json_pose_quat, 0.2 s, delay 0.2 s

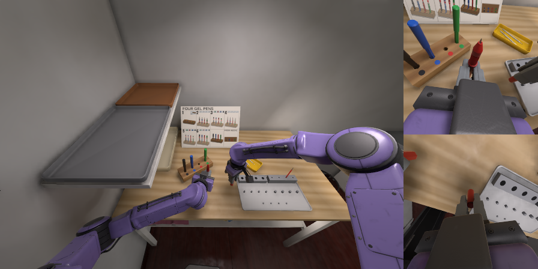R 523 -129 860, -1 0 -100, 62 -78 0, 16. L 545 3 872, 84 -22 -50, -25 -97 0, 11. Base. Camera 135 6 1492, 76 5 -65, 7 -100 0
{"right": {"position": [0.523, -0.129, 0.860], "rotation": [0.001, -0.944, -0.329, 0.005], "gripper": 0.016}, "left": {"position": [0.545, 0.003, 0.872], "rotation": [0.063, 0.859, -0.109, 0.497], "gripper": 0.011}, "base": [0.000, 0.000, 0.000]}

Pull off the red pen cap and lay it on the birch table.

{"right": {"position": [0.522, -0.128, 0.809], "rotation": [0.001, -0.944, -0.329, 0.000], "gripper": 0.000}, "left": {"gripper": 0.000}}
